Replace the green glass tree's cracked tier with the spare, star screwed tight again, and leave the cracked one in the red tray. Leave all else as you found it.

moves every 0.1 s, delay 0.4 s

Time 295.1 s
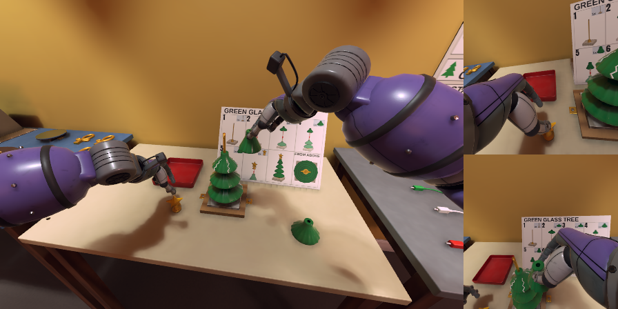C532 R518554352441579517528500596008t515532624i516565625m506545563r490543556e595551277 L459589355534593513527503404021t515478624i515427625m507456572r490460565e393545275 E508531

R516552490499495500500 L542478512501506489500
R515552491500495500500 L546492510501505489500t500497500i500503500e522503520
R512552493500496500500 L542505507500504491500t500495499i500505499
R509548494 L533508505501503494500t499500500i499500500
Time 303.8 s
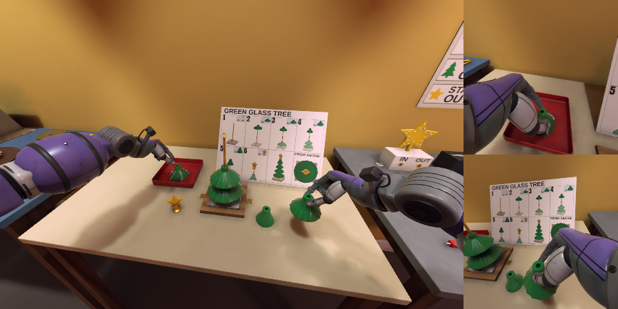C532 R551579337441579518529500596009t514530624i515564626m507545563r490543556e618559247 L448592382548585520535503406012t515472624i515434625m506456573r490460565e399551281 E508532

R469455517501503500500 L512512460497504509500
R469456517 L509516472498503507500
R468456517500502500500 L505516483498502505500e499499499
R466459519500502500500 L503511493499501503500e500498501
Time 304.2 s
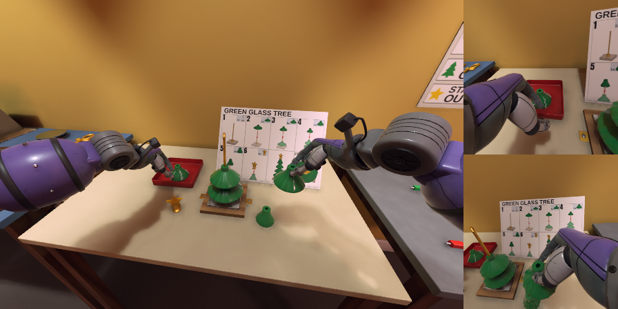C532 R539563343441579519531501595009t514530624i516564626m507545562r490543556e609554263 L452593364537591517532505405015t515474624i516432626m506456574r490460566e392549274 E508532

R462465521500503500500 Le501500501
R458476523501503500500
R454486525501503500500 L499500500
R456498524
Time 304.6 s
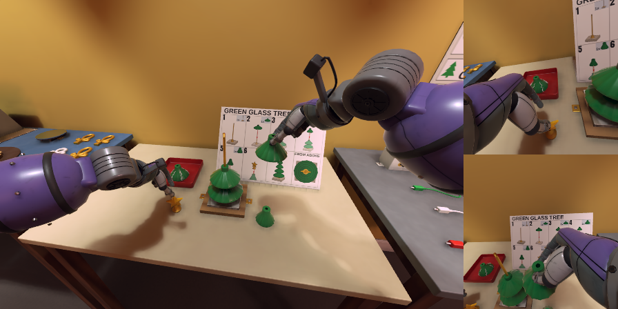C532 R526545350442579521534501594009t514530624i516564626m507545562r490543556e596544278 L455599353529595514528505404016t515475625i516432626m506456574r490460566e392549273 E508532

R461504522501502500500t505521493
R473510516
R485513509
R494510504
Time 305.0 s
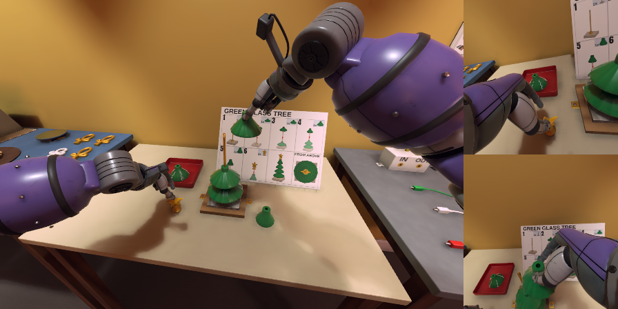C532 R509537360443579523537500593009t514530624i516564626m507545562r490543556e579537288 L455599353528595514528505404016t515475625i516432626m506456574r490460566e392550273 E508531

hold
hold
hold
hold
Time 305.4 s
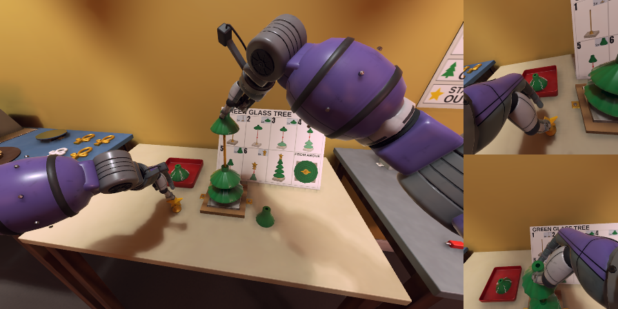C532 R499541365443579524539500592009t515530624i516564626m507545562r490543556e571537290 L455599353529595514528505404016t515475625i516432626m506456574r490460566e392550273 E508532

R501502500
R501504500
R501505500
R501505500
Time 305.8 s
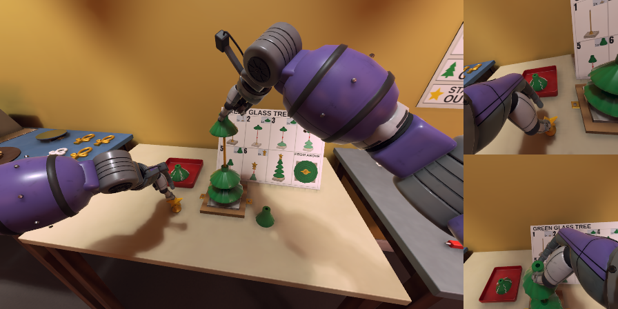C532 R498542366443579524539500592009t515530624i516564626m507545562r490543556e571537290 L455599353529595514528505404016t515475625i516432626m506456574r490460566e392550273 E508532

R501505500
R500505500
R500505500
R500506500
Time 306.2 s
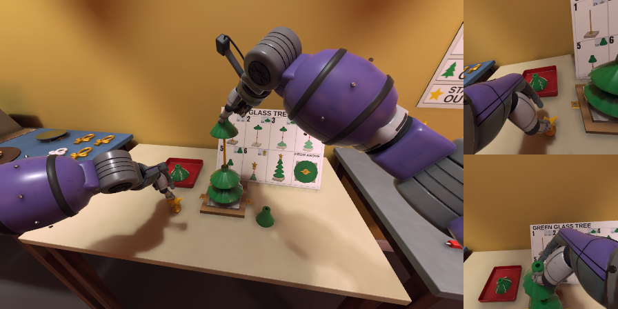C532 R499543366443579524539500592009t515530624i516564626m507545562r490543556e572539290 L455599353529595514528505404016t515475625i516432626m506456574r490460566e392550273 E508532

R500505500
R500505500
R500504499
hold
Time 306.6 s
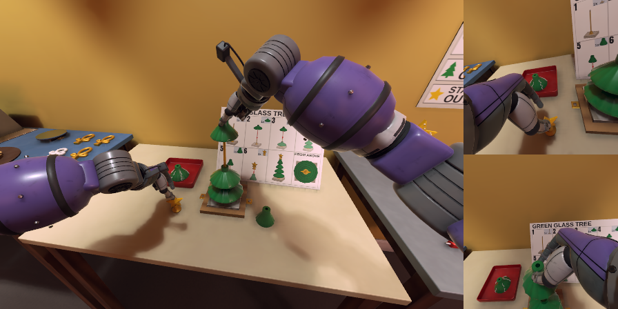C532 R499546366443579524539500592009t515530624i516564626m507545562r490543556e572540290 L455599353529595514528505404016t515475625i516432626m506456574r490460566e392550273 E508532

R501500500
hold
hold
R500512500
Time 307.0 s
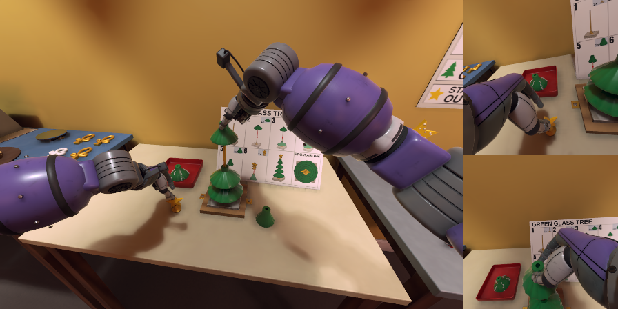C532 R499548366443579524539500592009t515530624i516564626m507545562r490543556e573541290 L455599353529595514528505404016t515475625i516432626m506456574r490460566e392550273 E508532

R500525500
R500538500
R500540500
R500537499
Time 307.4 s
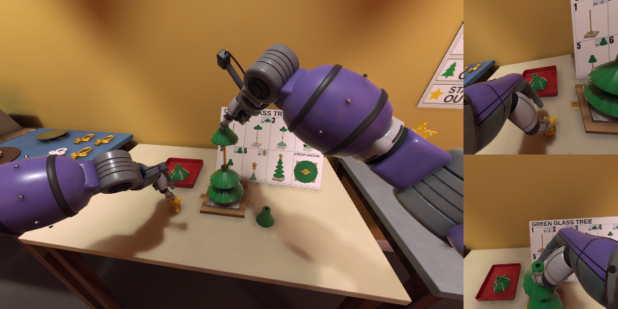C532 R499549366443579524539499592009t515530624i516564626m507545562r490543556e573542290 L455599353529595514528505404016t515475625i516432626m506456574r490460566e392550273 E508532

R500531499
R500522499
R500515500t504517495i502484495
R500507500t501506499i500495499
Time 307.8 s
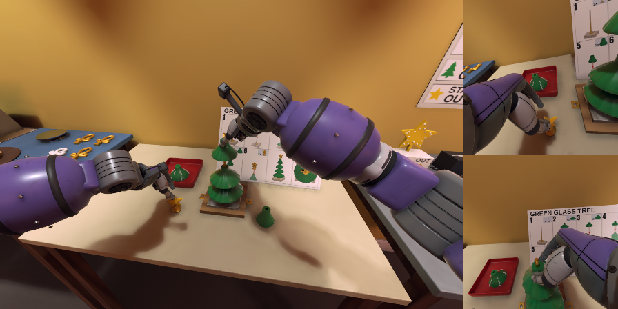C532 R499567366443579524539500592009t515530624i516564626m507545562r490543556e575551288 L455599353529595514528505404016t515475625i516432626m506456574r490460566e392550273 E508532

Rt500499500i500501500
Ri500501500
Rt500498500i500501500
Rt500498500i500502500
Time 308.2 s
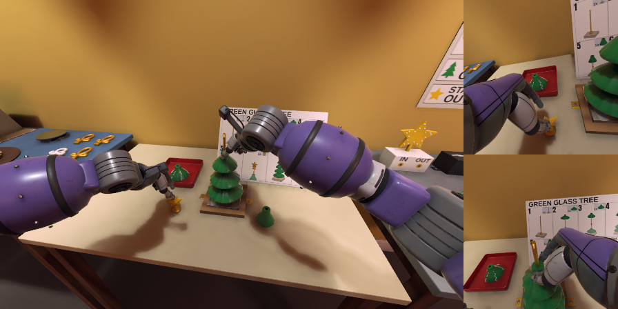C532 R499572366443579524539499592010t516529624i516564626m507545562r490543556e575555287 L455599353529595514528505404016t515475625i516432626m506456574r490460566e392550273 E508532

Rt500495500i500506500m500499502r500499502
Rt500493500i500507500m500499506r500499505
Rt500495500m500498507r500497506
Rm499499507r500498506
Rm499500506r500499505
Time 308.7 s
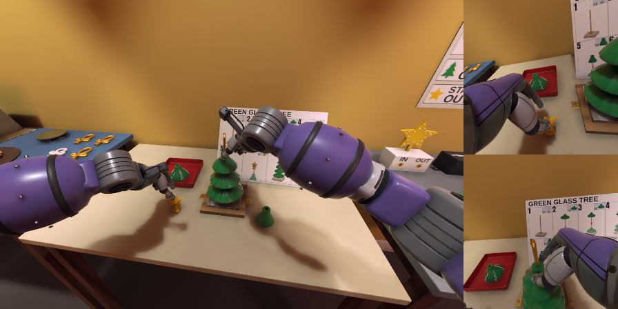C532 R499572366443579524539499592018t515524625i515570626m507544564r490542557e575555287 L455599353529595514528505404016t515475625i516432626m506456574r490460566e392550273 E508532

hold
R502500499i500500499r500500502
R511495495
R523490490r500500501
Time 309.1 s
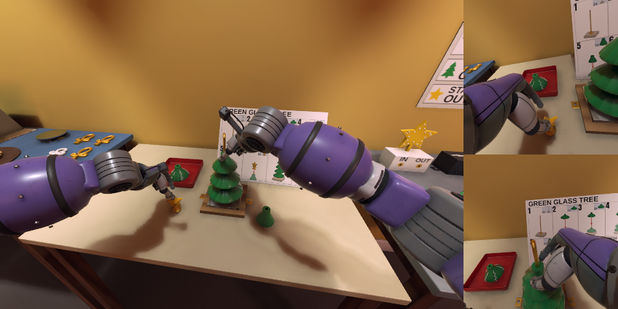C532 R499572366443579524539500592022t515521625i515573626m506543572r490540564e575555287 L455599353529595514528505404016t515475625i516432626m506456574r490460566e392550273 E508532

R537493484499499500500
R543502479499496500500
R541520476500493500500
R537534476500491500500
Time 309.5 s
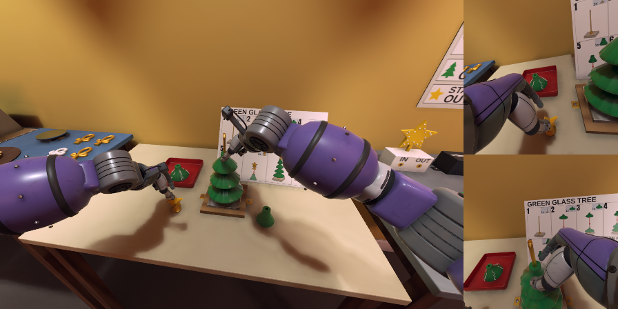C532 R505570363443579524539499592023t515520625i516573625m506543574r490540566e580554285 L455599353529595514528505404016t515475625i516432626m506456574r490460566e392550273 E508532

R534543476499491500500
R533543477500490500500
R530543479500490500500
R527541481500491500500
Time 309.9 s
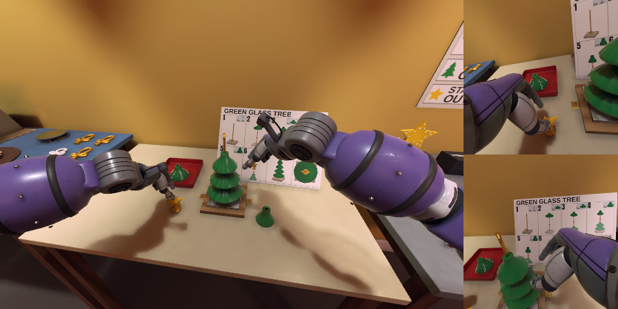C532 R521579353441579518530500596023t515520625i516573625m506543574r490540566e597558274 L455599353529595514528505404016t515475625i516432626m506456574r490460566e392550273 E508532

R520534486499493500500
R514525491499495500500
R507514496 L500500500
hold
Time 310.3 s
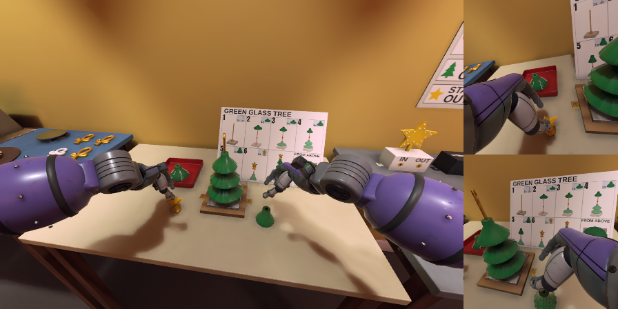C532 R532594345440579512518499598023t515520625i516573625m506543574r490540566e608564260 L455599353529595514528505404016t515475625i516432626m506456574r490460566e392550273 E508531

hold
hold
R495509501t500503500i499496500
R490518501t500505499i500497500
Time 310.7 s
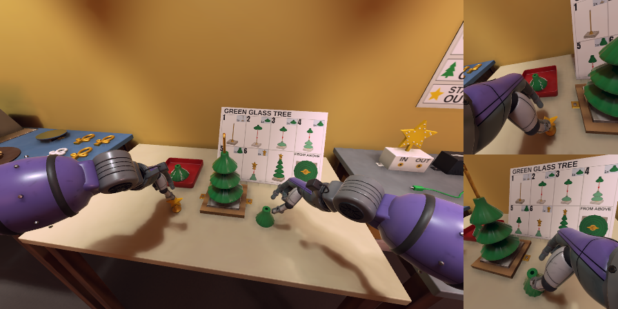C532 R536601343439579508514500599023t515520625i516573625m506543574r490540566e610565256 L455599353529595514528505404016t515475625i516432626m506456574r490460566e392550273 E508532

R488523501t500502500i500499500
R490518501t500503500i500498500
R494510501t501508499i501492499m500500499r500500498
Rt500501500i500499500m500500501r501500500
Rt499497500r500500501
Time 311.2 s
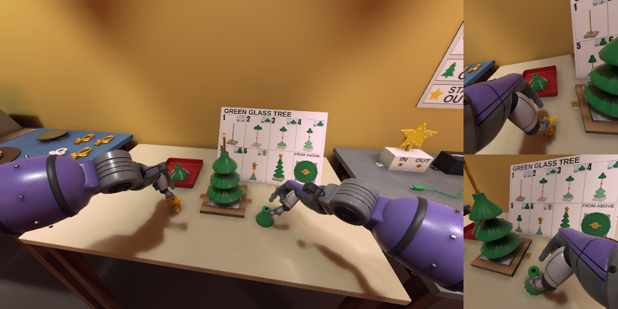C532 R533606343439579508514500599018t515524624i515571625m506543574r490540566e608568258 L455599353529595514528505404016t515475625i516432626m506456574r490460566e392550273 E508531

Rt499500501r500500501
Rt499503500
Rt500505500i499501500
Rt500505500
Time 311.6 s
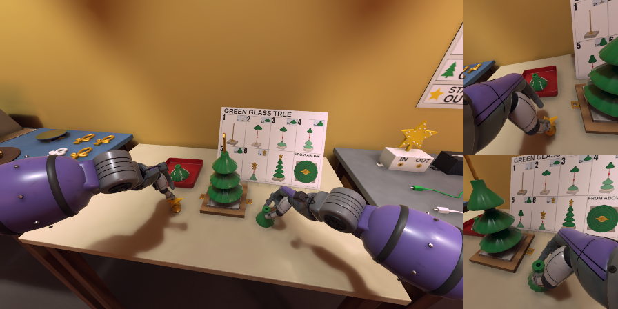C532 R531610343439579508514500599013t516527624i516568625m506543574r490540565e607570258 L455599353529595514528505404016t515475625i516432626m506456574r490460566e392550273 E508532

Rt500504500
Rt500500499
Rt501504498i501495499m500500499r500500499
Rt501510497i501489498m500500497r500500497
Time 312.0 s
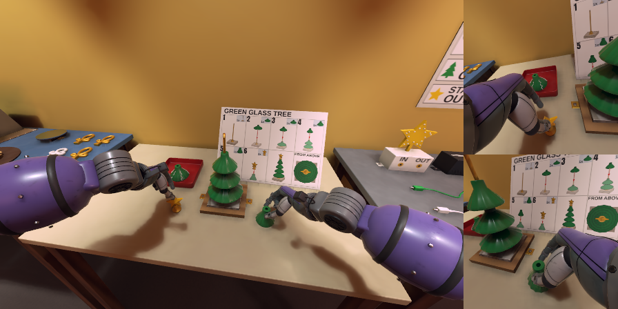C532 R531610343439579508514500599013t515529624i515570625m506543575r490540566e607570258 L455599353529595514528505404016t515475625i516432626m506456574r490460566e392550273 E508532

Rt502515495i502484496
R500500500m500500497r500500497
R500498500t502514496m500500497r500500497
R500486500t501514496m500500497r500500497
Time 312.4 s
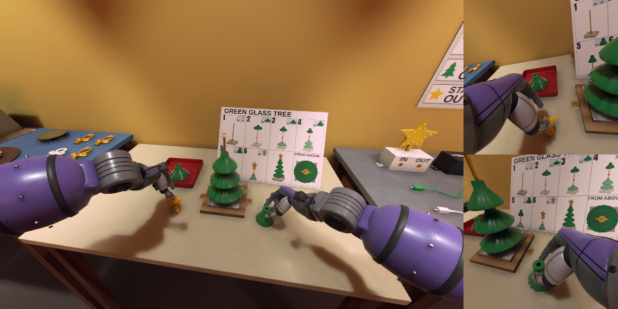C532 R531610343439579508514500599009t515532623i516568625m506543574r490540566e607570258 L455599353529595514528505404016t515475625i516432626m506456574r490460566e392550273 E508532

R500472500m500500497r500500497
R498456502m500500497r500501497
R495447503500501500500
R490444506500503500500m500500497r500501498
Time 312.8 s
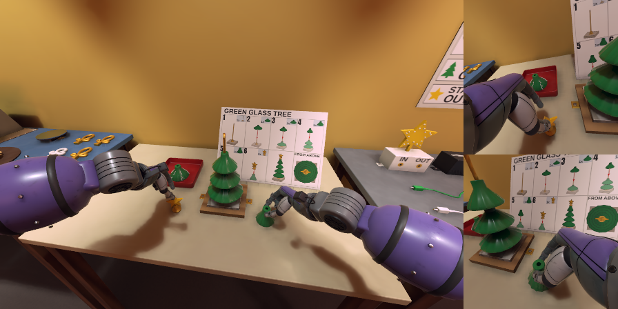C532 R531609343439579508514500599007t515533623i516567625m506543570r490540561e607569258 L455599353529595514528505404016t515475625i516432626m506456574r490460566e392550273 E508531

R486444509500504500500
R483445511500505500500
R482444512500506500500m500501498r500501499
R481444513500506500500
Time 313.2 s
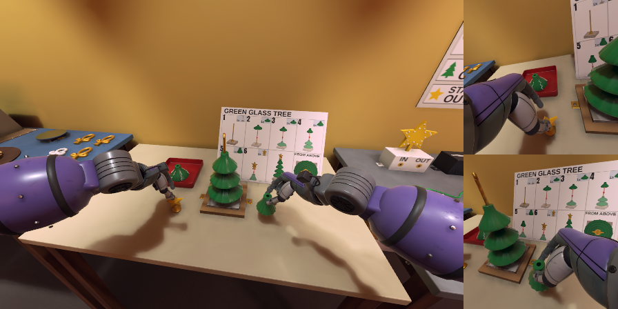C532 R529588345439579510516500599007t514533623i516567625m506543566r490541558e607562262 L455599353529595514528505404016t515475625i516432626m506456574r490460566e392550273 E508532

R481446513500505500500
R480446512501505500500
R480446513501506500500
R476449516500507500500
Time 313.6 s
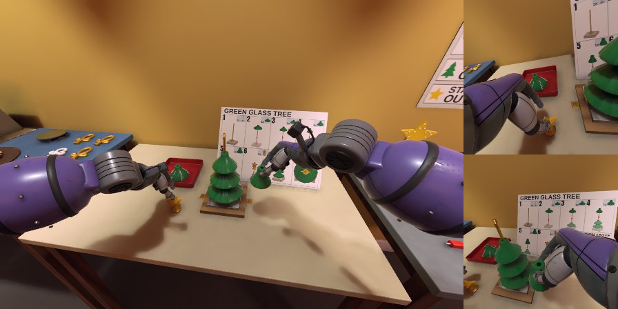C532 R523568349440579514523500597007t514533623i516567625m506544563r490542557e600553273 L455599353529595514528505404016t515475625i516432626m506456574r490460566e392550273 E508532

R471458519500507500500
R466476522500506500500
R465494523501505500500
R473508518501504500500
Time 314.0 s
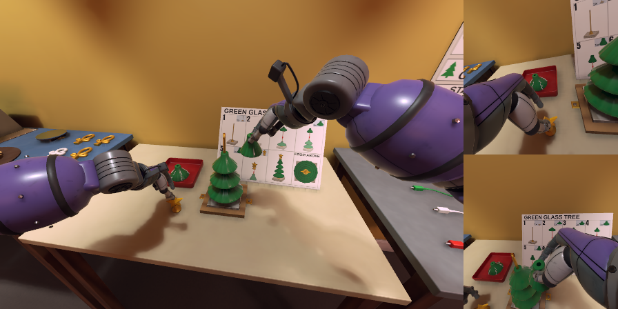C532 R515546355441579519531500595007t514533623i516567625m506544563r490542556e589540283 L455599353528595514528505404016t515475625i516432626m506456574r490460566e392550273 E508532

R484513512
R494511505t503514495m500501500r500501499
hold
R500501500
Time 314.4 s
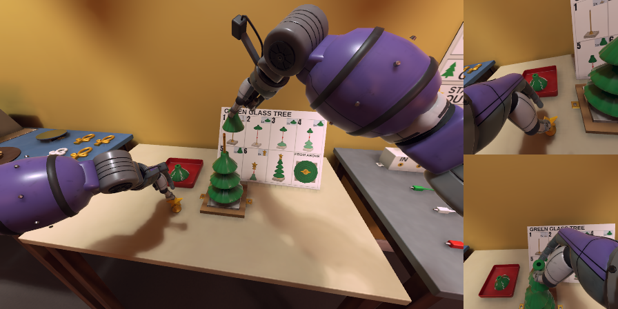C532 R500539364443579523538500592007t514533623i516567625m506544563r490542556e574534289 L455599353528595514528505404016t515475625i516432626m506456574r490460566e392550273 E508532

hold
hold
R500502499
R499504498
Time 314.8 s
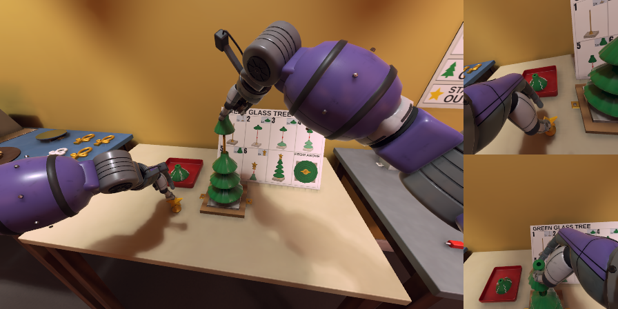C532 R498541366443579524539500592008t515533623i515567625m506545563r490543555e572535290 L455599353529595514528505404016t515475625i516432626m506456574r490460566e392550273 E508532

R499505498
R500505499
R501505500
R500506500
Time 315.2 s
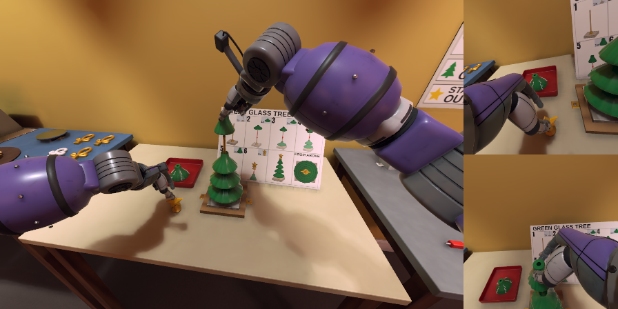C532 R498542365443579524539500592008t515533623i515567625m506545563r490543555e572536290 L455599353529595514528505404016t515475625i516432626m506456574r490460566e392550273 E508532

R500506500
R500506500
R500506500
R500506499
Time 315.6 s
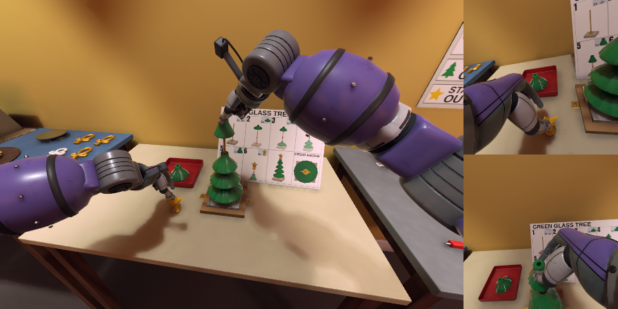C532 R498545365443579524539500592008t515533623i515567625m506545563r490543555e573537290 L455599353529595514528505404016t515475625i516432626m506456574r490460566e392550273 E508532

R500504499
R500501500
hold
R500500500
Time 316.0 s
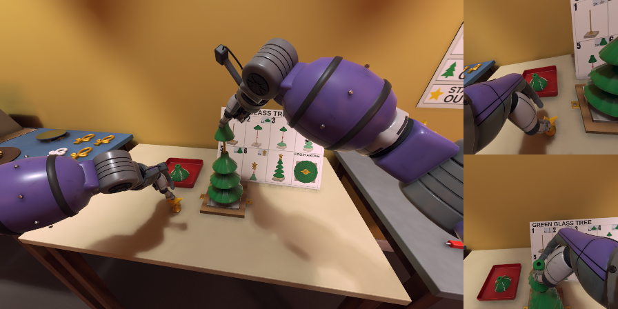C532 R498548365443579524539500592008t515533623i515567625m506545563r490543555e573539290 L455599353529595514528505404016t515475625i516432626m506456574r490460566e392550273 E508532

hold
R500503500t502512496 L500504500
R500512500t502512497i501488497 L500513500
R500520500t502511497 L500521500t500497499i500503499
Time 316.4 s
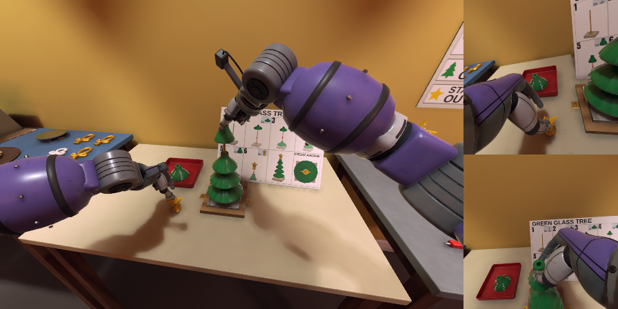C532 R498548365443579524539500592008t515533623i515567625m506545563r490543555e573539290 L455599353529595514528505404016t515475625i516432626m506456574r490460566e392550273 E508532

R500522500i502489497 L500523500t500493498i500507498m500500499r500500499
R500519500i502489497 L500521500t500498500i500502500m500500501r499500500
R500515500 L500519500t500496499i500504499m500500499r500500499
R501510500 L500515500t501492498i501508498m500500497r500500497
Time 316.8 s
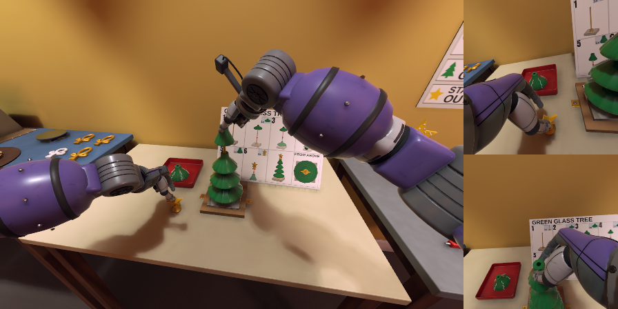C532 R498552365443579524539500592008t515533624i515567625m506545563r490543555e574542289 L455604354529595513528505404015t515474624i516432626m506456574r490460566e392551273 E508531

Lt500502501i499499501m500500501r500500501
L500502500m500500502
Li499495501r500500502
R500500500t501506498i501494498 Lt500497500i501504500
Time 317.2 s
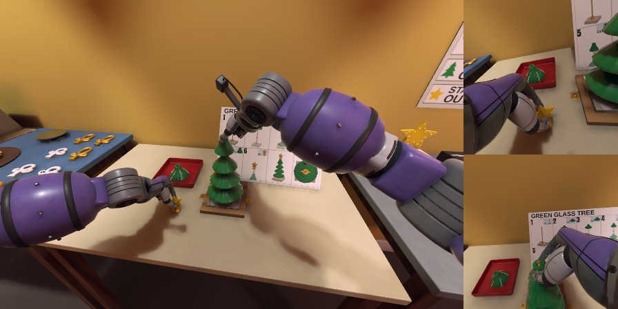C532 R498559365443579524539500592008t515533624i515567625m506545563r490543555e575545289 L455612354529595513528505404005t515468623i516439624m506456573r490460565e393554273 E508532

Rt500501500i500499500 Lt500494500i501506500
Rt500499500i500501500 Lt500494500
Rt500499500i500501500 Lt500495500i500506500
Rt500498500i500502500 Lt500496500i500506500
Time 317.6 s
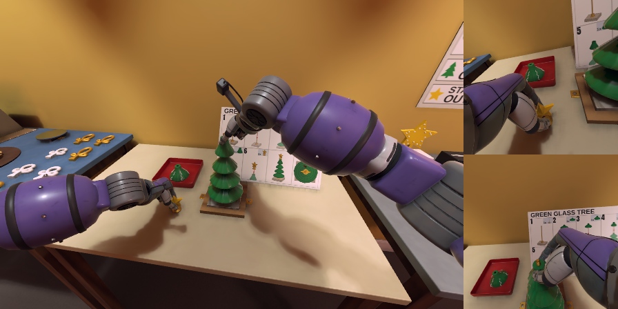C532 R498559365443579524539500592008t515533624i515567625m506545563r490543555e575545289 L455612354529595514528505404010t515471624i515436626m506456574r490460566e393555273 E508532

Rt500498500i500502500 Lt500499500i500502500
Rt500491500i500505500m500499503r500499503 Lt500495498i501506497m500500499r500500499
Ri500504500m500499506r500497506 Lt501489496i502511495m500500497r500500497
Rt500493500i500501500m500500506r500497506 Lt501486495i502513495
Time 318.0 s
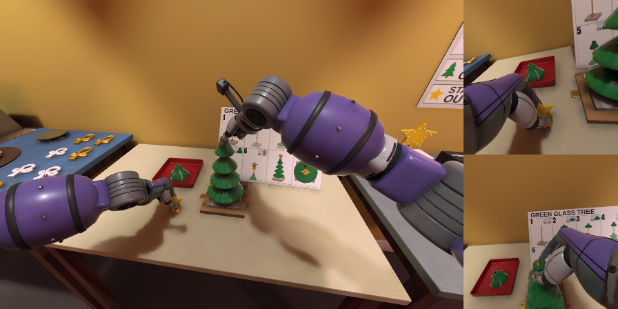C532 R498559365443579524539500592012t515531624i515570625m506545563r490543555e575545289 L455612354529595514528505404001t515465625i516442626m506456574r490460566e393555273 E508532

Rm500500506r500498506 Lm500500497r500500497
R504498498m500499505r500500505 L500496500m500500497r500500497
R513494494m500499504 L500485500m500500497
R526489489t500494501i500505501m500500502 L501471500m500500497r500500497
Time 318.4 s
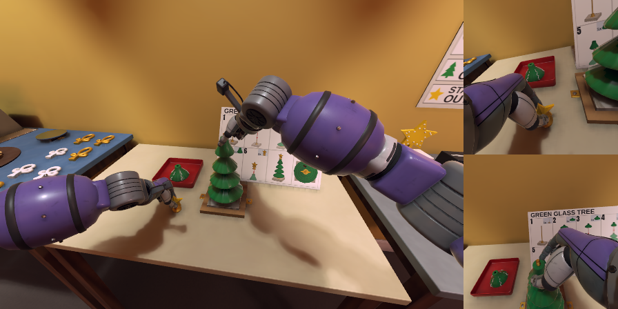C532 R498559365443579524539500592022t515522624i515574625m506544568r490541561e575545289 L455612354529595514528505404000t515464624i516444625m506456572r490460564e393555273 E508532

R538486484t500489501i500511501m500500501 L504459500e498483503
R546489481t500484500i500515500m500500501 L507452502m500500497r500499497
R550497480t500483500i500516500 L512449504
R550503480t500482500i500517500 L516451505m500500497r500499498
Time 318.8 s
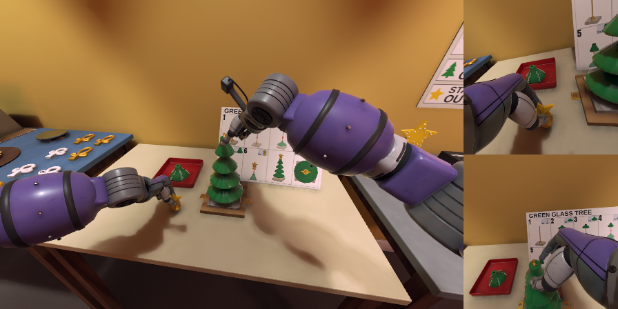C532 R505556362443579524539500592027t515518625i515576625m506544574r490541566e580545287 L456604354529595514528505404000t515463624i516444625m506456568r490460560e392553273 E508531

R550507481t500483499i500514499 L520451506
R543506483t500489498i500510498 L522453506t502488496m500499497r500499499
R533505487 L524452507e519482522
R522503491 L524452507
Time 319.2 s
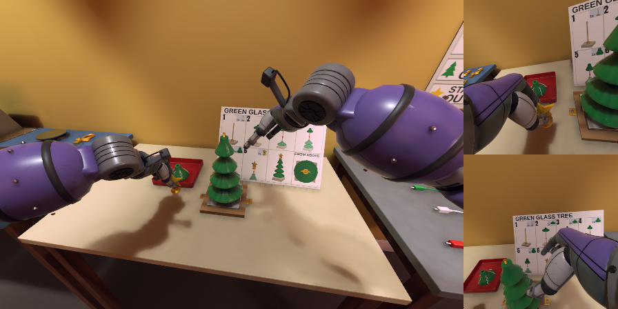C532 R526555354443579525539499592061t515495625i515599626m506543574r490541566e597545277 L461584355529595514528505404000t515463624i516444625m507456565r490459557e394546276 E508532

R511502496 L523452507
L524453507
L525453507500499500500
L527457508e531476520
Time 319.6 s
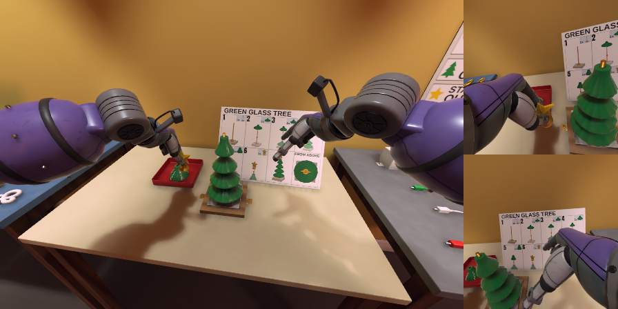C532 R538557349443579524539500592071t515488623i515604624m506543574r490541566e608547267 L470564358529595514528505404000t515463624i516444625m507455563r490458557e401540285 E508531

L532462509e534476519
L536472510e535480517
R500500500 L537489511
L533504510
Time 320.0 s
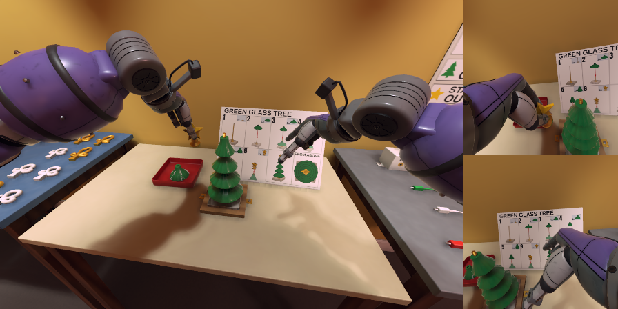C532 R538557349443579524539500592071t515488623i515604624m506543574r490541566e608547266 L479548361529595513529505404000t515463624i516444625m507455563r490458556e412531293 E508532

L522513507
L512513503
L504507501
L502502500
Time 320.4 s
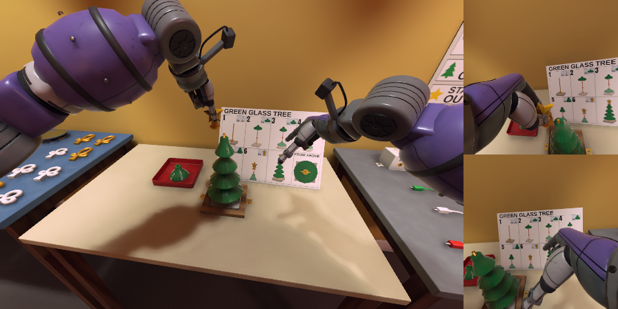C532 R538557349443579524539500592071t515488623i515604624m506543574r490541566e608547267 L494542365528595513529505404000t515463624i516444625m507455563r490458556e426527300 E508531

hold
hold
hold
L499502501
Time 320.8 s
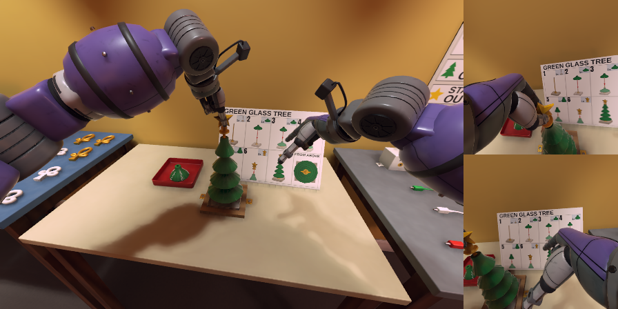C532 R538557349443579524539500592071t515488623i515604624m506543574r490541566e608547267 L497545366528595514529505404000t515463624i516444625m507455563r490458556e428528301 E508532

L499503501
L499503501
L499502500
L500503500
L500504500
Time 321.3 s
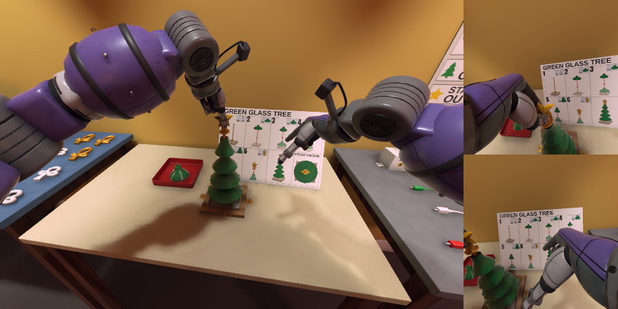C532 R538557349443579524539500592071t515488623i515604624m506543574r490541566e608547266 L497546366528595514529505404000t515463624i516444625m507455563r490458556e428529301 E508531

L500505500
L500505500
L500505500
L500503500
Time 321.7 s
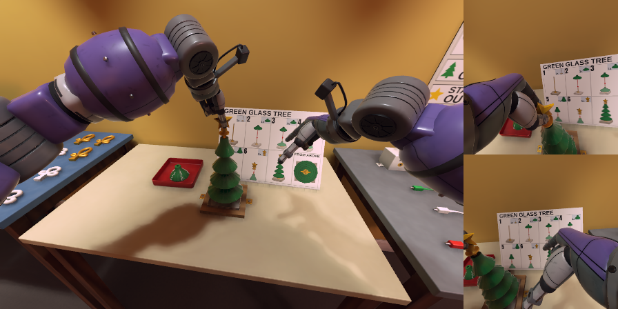C532 R538557349443579524539500592071t515488623i515604624m506543574r490541566e608547266 L497547366529595514529505404000t515463624i516444625m507455563r490458556e428529301 E508532

hold
hold
L500501500500507500500t502487496i503514495r500499499
L500501501500515500500t502486495i503515494
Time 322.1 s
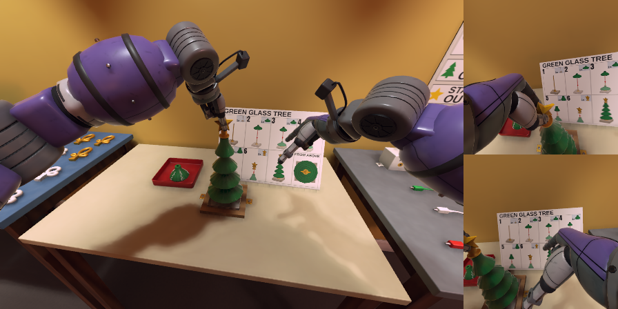C532 R538557349443579524539500592071t515488623i515604624m506543574r490541566e608547267 L497549366529595514529505404000t515463624i516444625m507455563r490458556e428530301 E508532

L500501502500520500500t502486495
L500501502500521500500t501486495i502516494
L500500501500521500500
L500500501500520500500e493502497
L501501501500520500500
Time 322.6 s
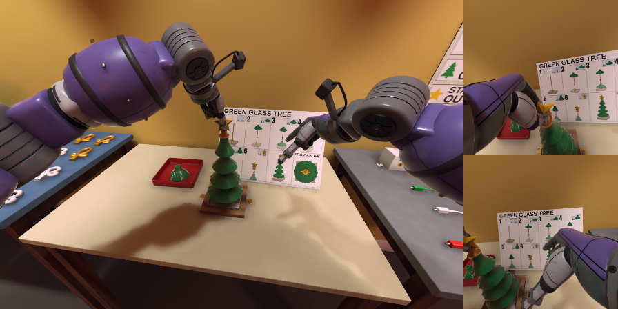C532 R538557349443579524539500592071t515488623i515604624m506543574r490541566e608547267 L497549366530595509512505401000t516463624i517444625m507455563r490457556e425532300 E508532

L501501501500519500500t501489496i501512495
L501501501500512500500t500496499i500504499
L501500500500505500500t500501500i500499500
Lt500501500
